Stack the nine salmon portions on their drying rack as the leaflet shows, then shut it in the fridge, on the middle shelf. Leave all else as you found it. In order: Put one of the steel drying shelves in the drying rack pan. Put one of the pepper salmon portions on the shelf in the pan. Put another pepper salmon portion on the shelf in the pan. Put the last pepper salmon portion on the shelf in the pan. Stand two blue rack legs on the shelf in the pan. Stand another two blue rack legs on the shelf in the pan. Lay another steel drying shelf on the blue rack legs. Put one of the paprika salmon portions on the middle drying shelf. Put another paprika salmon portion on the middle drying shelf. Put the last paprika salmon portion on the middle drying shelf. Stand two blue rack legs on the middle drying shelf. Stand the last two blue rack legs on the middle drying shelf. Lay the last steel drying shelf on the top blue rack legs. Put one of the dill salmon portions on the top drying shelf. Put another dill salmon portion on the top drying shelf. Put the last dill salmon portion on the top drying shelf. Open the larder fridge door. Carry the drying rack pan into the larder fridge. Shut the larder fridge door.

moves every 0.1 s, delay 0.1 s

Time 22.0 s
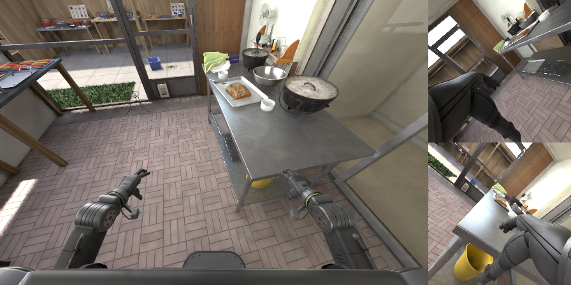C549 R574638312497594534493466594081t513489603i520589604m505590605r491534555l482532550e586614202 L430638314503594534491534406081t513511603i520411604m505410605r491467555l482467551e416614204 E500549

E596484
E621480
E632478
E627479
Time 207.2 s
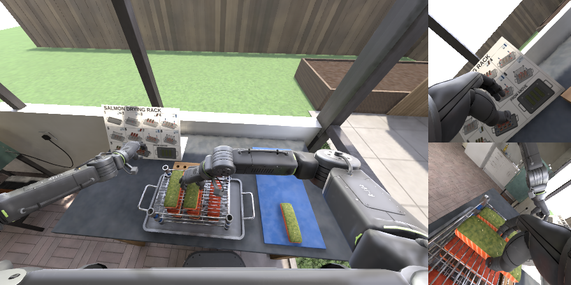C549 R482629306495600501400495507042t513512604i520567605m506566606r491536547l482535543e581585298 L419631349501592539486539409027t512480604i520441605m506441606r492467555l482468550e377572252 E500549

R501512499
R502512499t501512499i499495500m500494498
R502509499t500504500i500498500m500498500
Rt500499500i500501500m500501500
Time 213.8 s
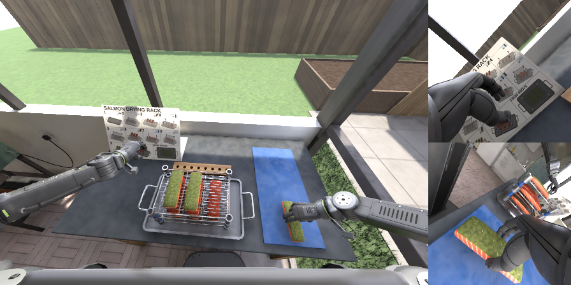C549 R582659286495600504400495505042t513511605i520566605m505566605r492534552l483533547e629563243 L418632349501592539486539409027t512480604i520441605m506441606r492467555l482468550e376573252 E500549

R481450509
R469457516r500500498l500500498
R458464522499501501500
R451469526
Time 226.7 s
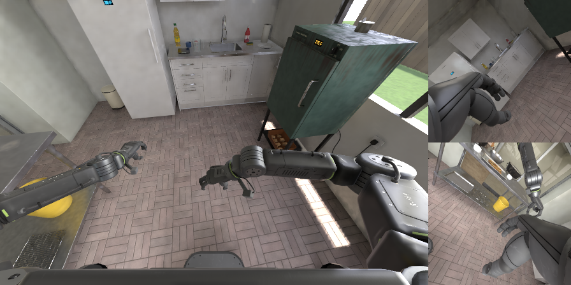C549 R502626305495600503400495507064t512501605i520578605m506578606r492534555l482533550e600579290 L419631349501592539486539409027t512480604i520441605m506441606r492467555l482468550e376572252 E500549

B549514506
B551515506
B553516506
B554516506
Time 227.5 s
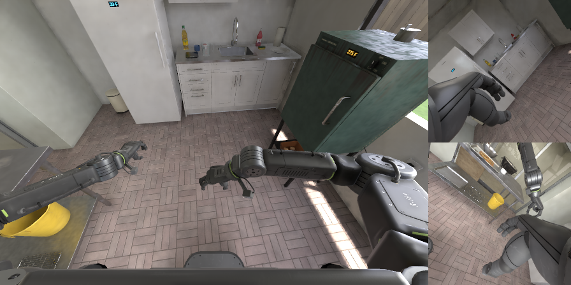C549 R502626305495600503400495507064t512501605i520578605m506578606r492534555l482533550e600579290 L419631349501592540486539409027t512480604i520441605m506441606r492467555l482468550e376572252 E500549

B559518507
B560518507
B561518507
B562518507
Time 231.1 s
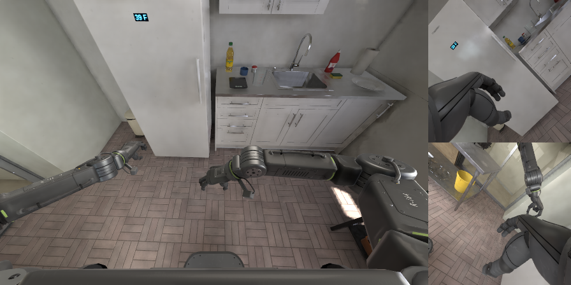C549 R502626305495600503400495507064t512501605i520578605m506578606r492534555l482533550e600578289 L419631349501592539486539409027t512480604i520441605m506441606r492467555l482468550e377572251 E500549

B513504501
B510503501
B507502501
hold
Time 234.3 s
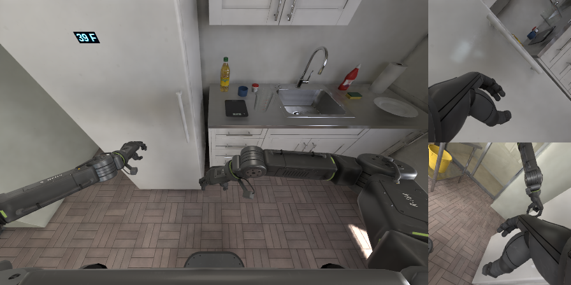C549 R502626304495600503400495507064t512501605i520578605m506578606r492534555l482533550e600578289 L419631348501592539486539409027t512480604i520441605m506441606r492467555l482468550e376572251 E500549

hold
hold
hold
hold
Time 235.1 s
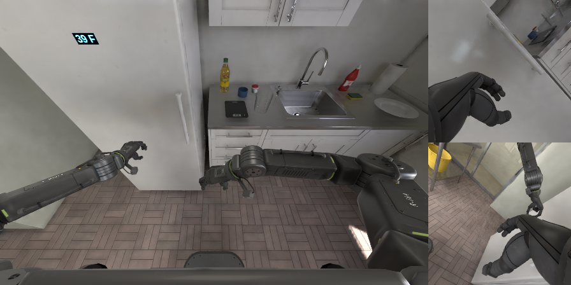C549 R502626305495600503400495507064t512501605i520578605m506578606r492534555l482533550e600579290 L419631349501592539486539409027t512480604i520441605m506441606r492467555l482468550e377572252 E500549

Rt547550481i501531485m499533494r496522541l497506524
Rt531564466i501531481m498539487r492565539l489535537
Rt498561462i501519487m499531484r494582512l480563521
Rt486539474i500508493r497564486l485560499
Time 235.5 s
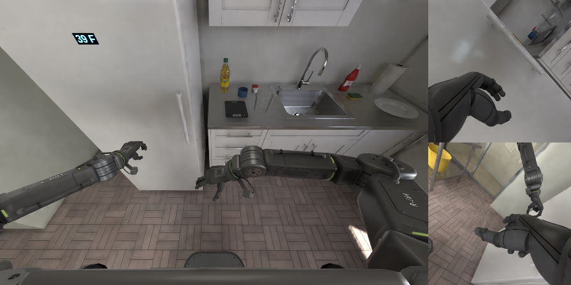C549 R502626305495600503400495507049t563547588i522609592m505609601r488556598l479539576e600579290 L419631349501592540486539409027t512480604i520441605m506441606r492467555l482468550e377572252 E500549

Rt486519487i501505495m500508493r501520491l495529491
Rt495506496i500497502m500501500r501504497l500510493
Rt499500501i499478510m500485509r501493504l501500500
Rt502497503i497459508m500462512r502475508l504489505
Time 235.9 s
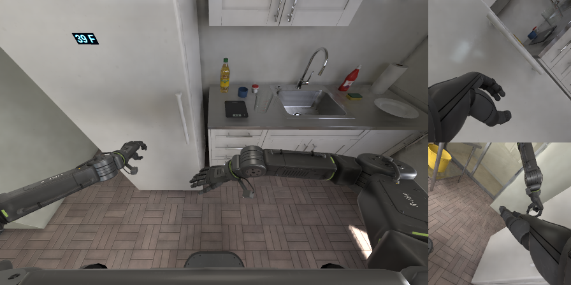C549 R502626305495600503400495507023t550586562i522617585m504626589r486614589l464595579e600579290 L419631349501592539486539409027t512480604i520441605m506441606r492467555l482468550e377572252 E500549

Rt504495504i498461500m500454503r503459503l507472505
Ri499474493m500465495r502462496l507468499
Rt503497502r501479494l504477494
Rm500494497l502489495
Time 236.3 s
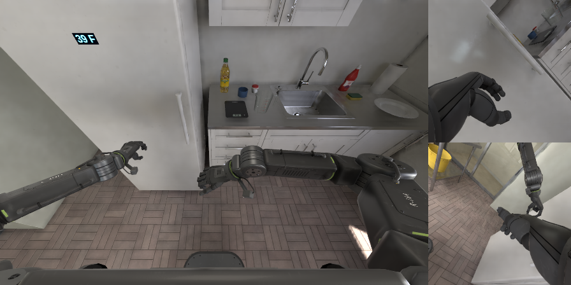C549 R502626305495600503400495507000t553582566i520572590m504577597r489574593l471570583e600579290 L419631349501592539486539409027t512480604i520441605m506441606r492467555l482468550e377572252 E500549

Rr500497498
Rm500499499l500498498
Lt513495500i501490501m500496501r500500501
Rl500499499 Lt534479493i502472498m500478503r499500513l500501503
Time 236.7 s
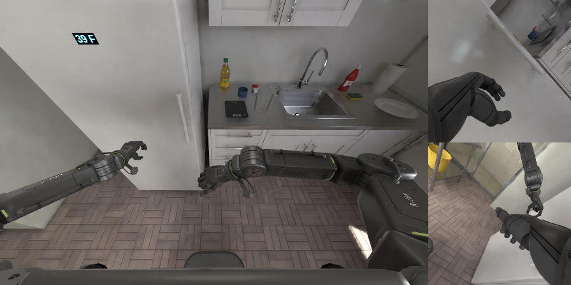C549 R502626305495600503400495507000t554581567i520568588m504571594r489566589l473558577e600579290 L419631349501592539486539409027t513480604i520441605m506441606r492467555l482468550e377572252 E500549

Lt542462481i502454488m499458499r497478540l497493524
Lt529451468i501453478m498442482r494435539l489463537
Lt500450463i500471483m498455478r494418514l483438522
Lt490468475r497438489l485441499
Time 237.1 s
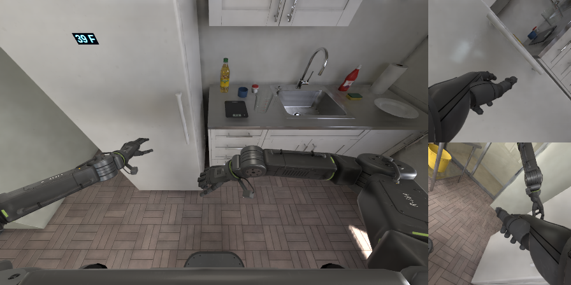C549 R502626305495600503400495507000t554581567i520568588m504571593r489566589l473557576e600579290 L419631349501592539486539409036t560437581i522389591m505387599r488426602l474449585e377572252 E500549

Lt492487490i500495494m499496497r499471483l495470490
Lt497497498i499504502m500505504l499490492
Lt501501501i498522510m500519511r500505503l501499499
Lt501502502i498539507m500537510r502527512l503512505
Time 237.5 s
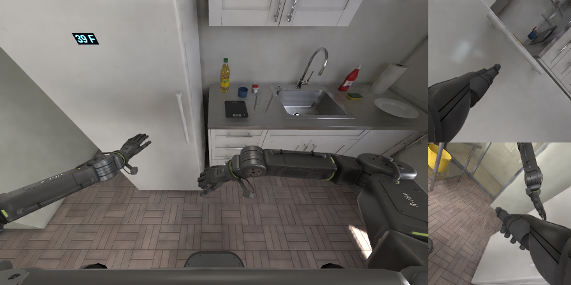C549 R502626305495600503400495507000t554581567i520568588m504571593r489566589l473557576e600579290 L419631349501592539486539409020t550415563i522386587m504379592r485381584l465403577e377572252 E500549

Lt501503503i498539498m500544500r503543507l506529506
Lt502503502i499526494m500534493r503541498l507534498
Lt503503501r501524494l504523495
Lt503502501i500504499
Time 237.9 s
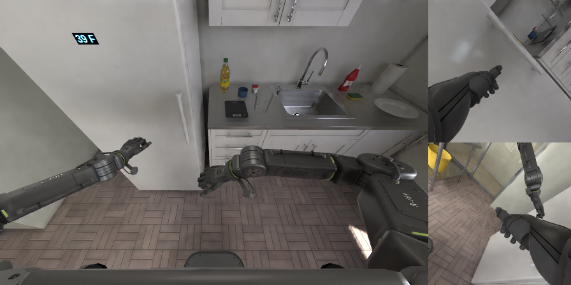C549 R502626305495600503400495507000t554581567i520568588m504571593r489566589l473557576e600579290 L419631349501592539486539409000t552418566i519430589m504427594r489428592l472436580e377572252 E500549

Lr500504498l501504498
hold
R499498502500502501500 Ll500502498
R495495512500507502500e495506501
R488490526500514504500e490512502
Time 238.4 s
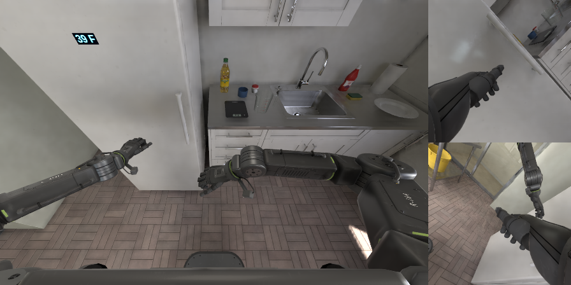C549 R501626305495600503400494508000t554581567i520568588m504571593r489566589l473557576e600579290 L419631349501592539486539409000t554419567i519432588m504430593r489434589l474442577e377572252 E500549

R483484543500523507500e484520502
R481478559498533512500e479526501
R484473573495542517500e474533498
R494471584491552521500e470539494
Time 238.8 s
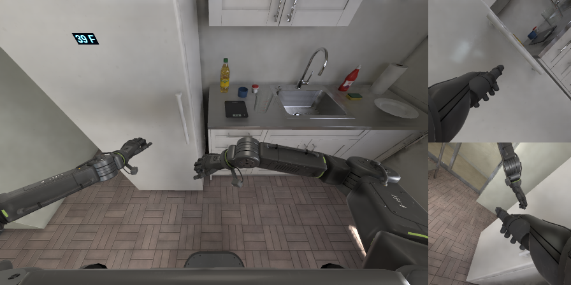C549 R496621319488599504406487532000t554581567i520568588m504571593r489566589l473557576e595584291 L419631349501592539486539409000t554419567i519432588m504430593r489434589l473443576e377572252 E500549

R510475591486560526500e466544489
R531486593480567530500e464546483
R554505589475572533500e462547477
R575530576470575534500e462546472
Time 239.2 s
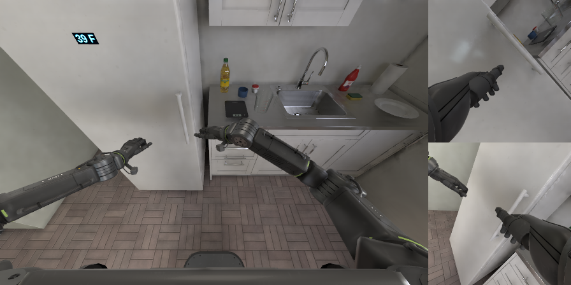C549 R496612350463593504453477585000t554580567i520568588m504571593r489566589l473557576e584598288 L419631349501592539486539409000t554419567i519432588m504430593r489434589l473443576e377572252 E500549

R590557556467576532500e462543467
R596579531466573529500e464539465
R592593506467568524500e467533465
R581596484469561519500e471527467
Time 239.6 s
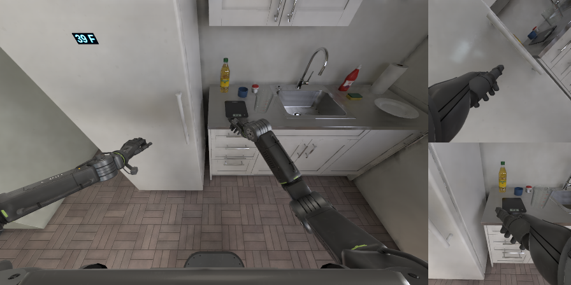C549 R524626373437576517541514590000t554580567i520568588m504571593r489566589l473557576e571613278 L419631349501592539486539409000t554419567i519432588m504430593r489434589l473443576e377572252 E500549

R566588471473551514500e475520471
R549572468478539510500e481514478
R531549474485526505500e487508486
R516526484492514502500
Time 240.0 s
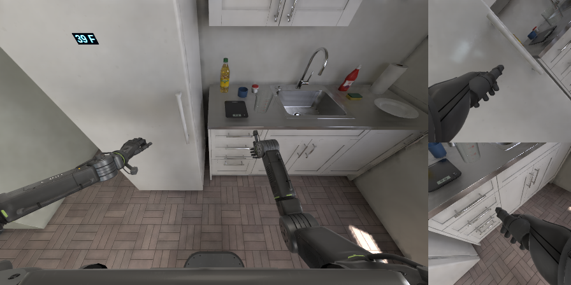C549 R548657367437571533577550539000t554580567i520568588m504571593r489566589l473557576e563621267 L419631349501592539486539409000t554419567i519432588m504430593r489434589l473443576e376572252 E500549

hold
hold
hold
R501500499
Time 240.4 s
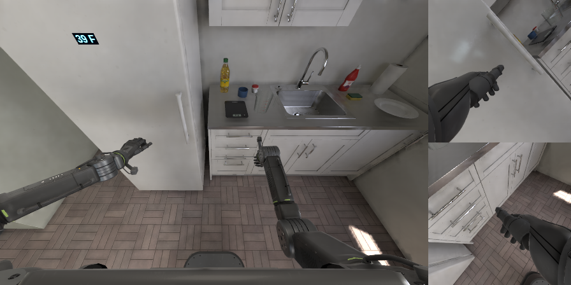C549 R552664363440572535580554526000t554580567i520568588m504571593r489566589l473557576e561622265 L419631349501592539486539409000t554419567i519432588m504430593r489434589l473443576e377572252 E500549

hold
L504499504500502494500
L507500510500505487500
L510500514499507481500
L511501515499508479500
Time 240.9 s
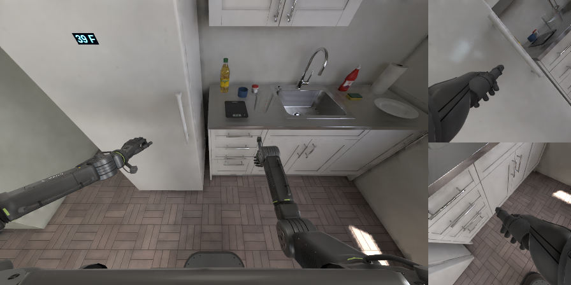C549 R552664363440572535580554526000t554580567i520568588m504571593r489566589l473557576e561622265 L420632351508592539486540409000t554419567i519432588m504430593r489434589l473443576e377573253 E500549

L511499514499506478500
L512498513499505478500
L514497511499503478500
L515497509499501478500
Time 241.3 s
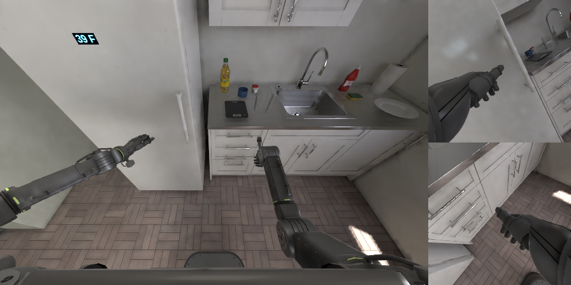C549 R552664363440572535580554526000t554580567i520568588m504571593r489566589l473557576e561622265 L425632356535587536490541410000t554419567i519432588m504430593r489434589l473443576e379574257 E500549

L516497507499500477500
L516496506499499477500
L516495505499498477500
L517495503499496478500
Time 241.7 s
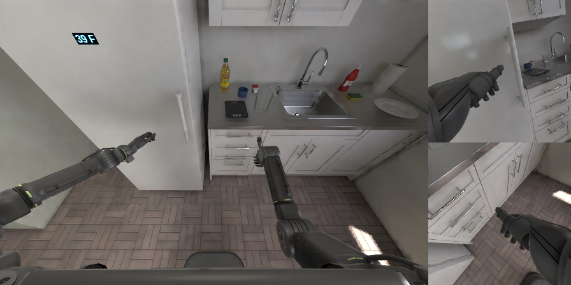C549 R552664363440572535580554526000t554580567i520568588m504571593r489566589l473557576e561622265 L430631359558574534500541409000t554419567i519432588m504430593r489434589l473443576e381578260 E500549

L518494501499495478500
L519494499500494478500
L520493498501494478500
L520494497501493478500
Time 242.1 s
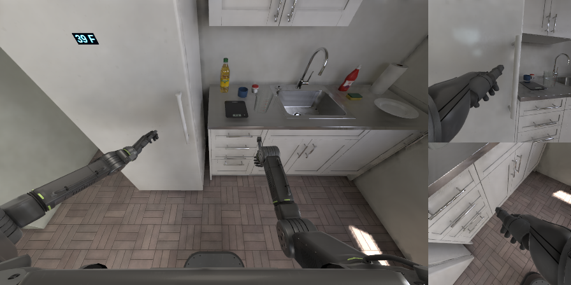C549 R552664363440572535580554526000t554580567i520568588m504571593r489566589l473557576e561622265 L437628360574557536516538409000t554419567i519432588m504430593r489434589l473443576e384585259 E500549

L520493496501492478500
L520493495501492479500
L520492494502491479500
L521492493503491479500
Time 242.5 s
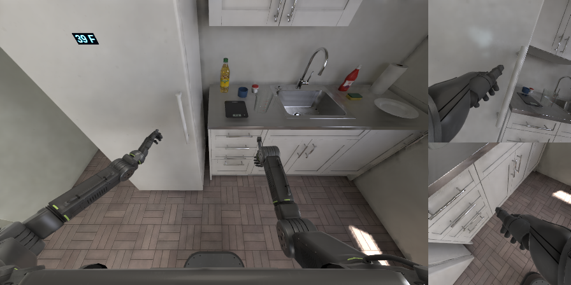C549 R552664363440572535580554526000t554580567i520568588m504571593r489566589l473557576e561622265 L444625360583535544533532411000t554419567i519432588m504430593r489434589l473443576e390597254 E500549

L520491491504490479500
L521491491504490480500
L521491490505489480500
L522491490505489480500
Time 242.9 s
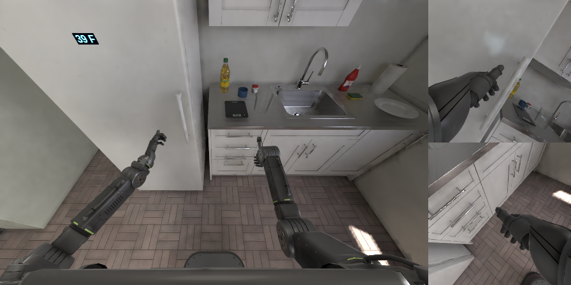C549 R552664363440572535580554526000t554580567i520568588m504571593r489566589l473557576e561622265 L451622358583512554550524417000t554419567i519432588m504430593r489434589l473443576e403613246 E500549

L522490489506488480500
L521491489506489481500
L515493492504491486500
hold
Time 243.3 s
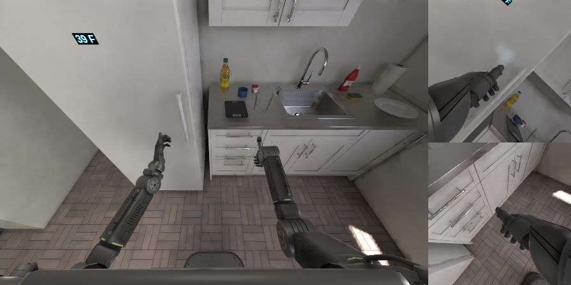C549 R552664363440572535580554526000t554580567i520568588m504571593r489566589l473557576e561622265 L458618355575490565566515426000t554419567i519432588m504430593r489434589l473443576e423624238 E500549

L503498498
hold
hold
hold
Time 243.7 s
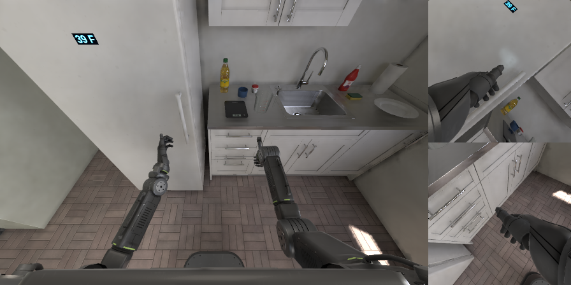C549 R552664363440572535580554526000t554580567i520568588m504571593r489566589l473557576e561622265 L460617354572484568570512429000t554419567i519432588m504430593r489434589l473443576e429626236 E500549

hold
hold
L501498498
hold
L501499499
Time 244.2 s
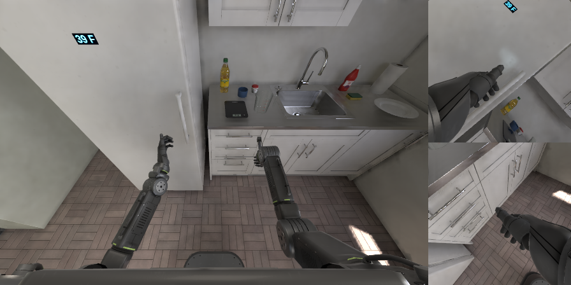C549 R552664363440572535580554526000t554580567i520568588m504571593r489566589l473557576e561622265 L460617354572484568570512429000t554419567i519432588m504430593r489434589l473443576e429626236 E500549

hold
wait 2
L500500522501500500500
L501500545
L501500562
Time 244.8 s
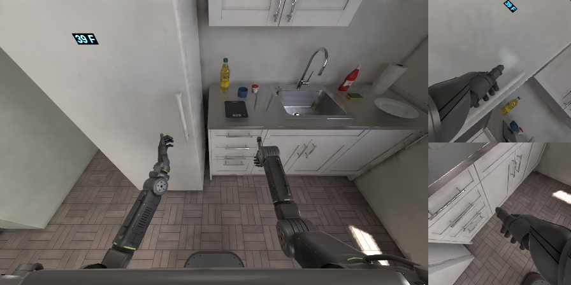C549 R552664363440572535580554526000t554580567i520568588m504571593r489566589l473557576e561622266 L460617356572483568570512429000t554419567i519432588m504430593r489434589l473443576e429626238 E500549

L501500567
L501500564
R500499498 L502499560
L502498554499500500500
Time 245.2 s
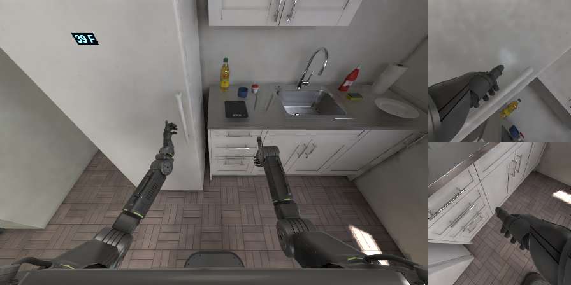C549 R552664363440572535580554526000t554580567i520568588m504571593r489566589l473557576e561622265 L461617378572482567569513429000t554419567i519432588m504430593r489434589l473443576e429621261 E500549

L502498549
L508498538
L515498526
L520499511
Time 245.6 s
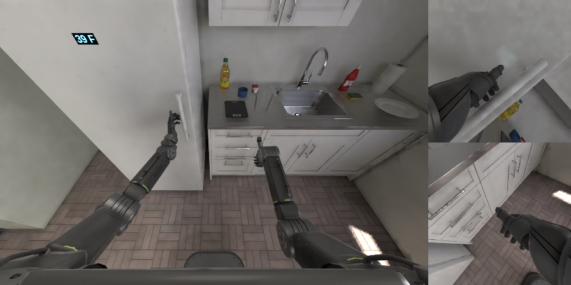C549 R552664363440572535580554526000t554580567i520568588m504571593r489566589l473557576e561622265 L462617396572482567569512429000t554419567i519432588m504430593r489434589l473443576e432611280 E500549

L522499499
L517499489500501500500
L512498482500502500500l501504500
L506498476500502500500l501505499
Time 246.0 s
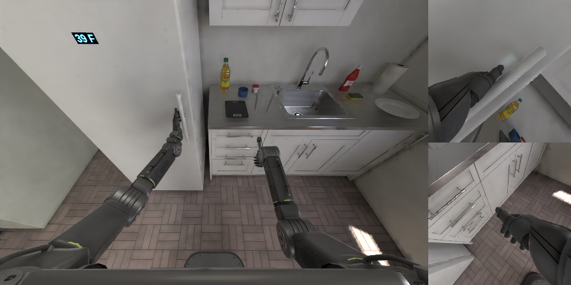C549 R552664362440572535580554526000t554580567i520568588m504571593r489566589l473557576e562622264 L468617398572483567569513429000t554419567i520431589m504430593r489434589l472437577e437610282 E500549

L504498471499502500500i500503499l502509499
L501498463499502499500i500506498l502513497
L498498453499502499500i500509497l502516496
L496497443499502499500i500511496l502518495
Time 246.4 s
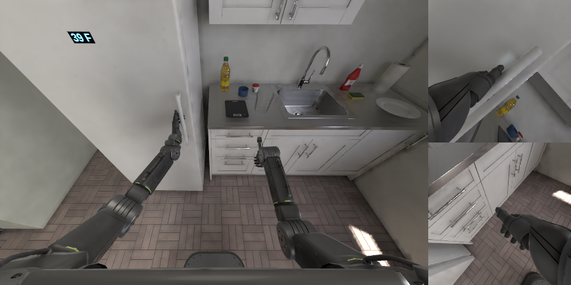C549 R552664361440572535580554526000t554580567i520568588m504571593r489566589l473557576e562622260 L468617390575483564566513426000t554419567i519425590m504430593r489433589l472430579e433613273 E500549

L494497440499502499500i500510497l502517495
L490499442499503499500i500503499l501509496
L488501446499504500500t500502502i500498501
L485502444499505500500t500502502l501503499
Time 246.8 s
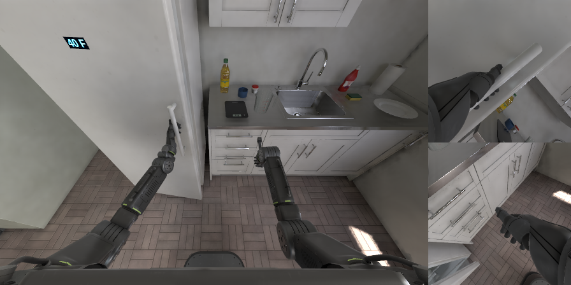C549 R552663363440572535580554526000t554580567i520568588m504571593r489566589l473557576e561622266 L464616375577482561564513424000t553417565i519436587m504430593r489434589l474448574e425621261 E500549

L483501439500506500500t500502503i500497501e463495446
L479500434500506500500t501503503l500501500e459487446
L477499432500507500500t501503503l499500500e456479449
L475499434500506500500t501504504l499499500e455472453
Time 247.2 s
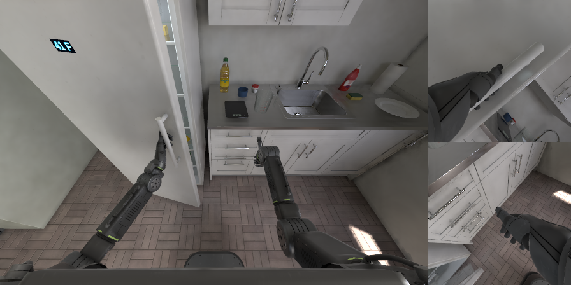C549 R552664363440572535580554526000t554580567i520568588m504571593r489566589l473557576e561622264 L457617353580483557559512420000t554418565i519433588m504430593r489434589l475449575e413620240 E500549

L475500438500506500500l499498501e456465458
L475500443501506501500l499497501e459461464
L476499447501506501500l499497501e463459470
L476499451501505500500l499497500e467459475
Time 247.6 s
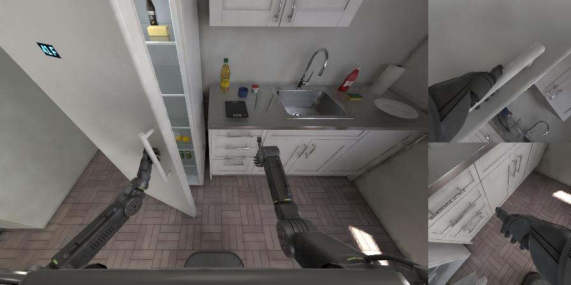C549 R552664363440572535580554526000t554580567i520568588m504571593r489566589l473557576e562622265 L448617332584483551554512416000t553419566i519432588m504430593r489434589l474447576e398608225 E500549

L476499454500505500500t502504504l499496500e471459480
L477499458501504500500l499496500
L479499462501504501500
L484499471501503501500l500499499
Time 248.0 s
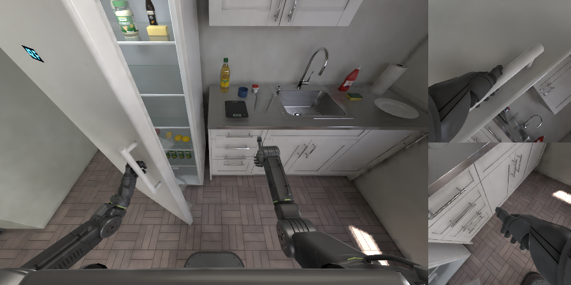C549 R552664363440572535580554526000t554580567i520568588m504571593r489566589l473557576e562622265 L438617317587483547549511413000t552419566i519432588m504430593r489434589l473442577e387594217 E500549

L488499481501503501500
L489499495t502504504
L487497507
L479490510l500501500
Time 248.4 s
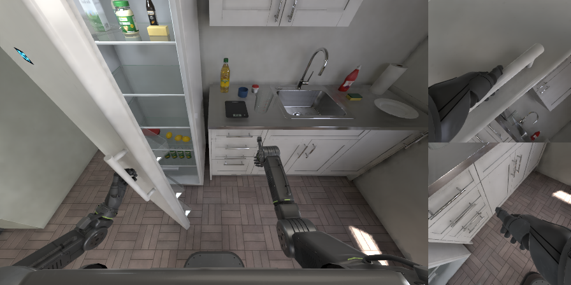C549 R552664363440572535580554526000t554580567i520568588m504571593r489566589l473557576e562622265 L431617310588482543546512412000t553420567i519432588m504430593r489434589l473441576e383586216 E500549

L472482506500499500500t502500500
L474480497501494499500t501498498
L481482489503489499500t500497497
L490489485505483499500t499498498
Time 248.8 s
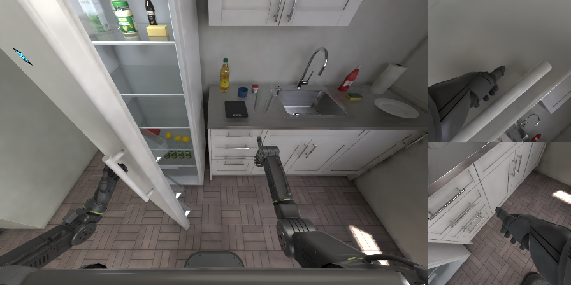C549 R552664363440572535580554526000t554580567i520568588m504571593r489566589l473557576e561622265 L422612312588483545547513413000t555422569i519432588m504430593r489434589l473442576e379580217 E500549

L496496483506480498500t499499499
L498500484507479498500
L498502485507478499500
L497503486507478500500
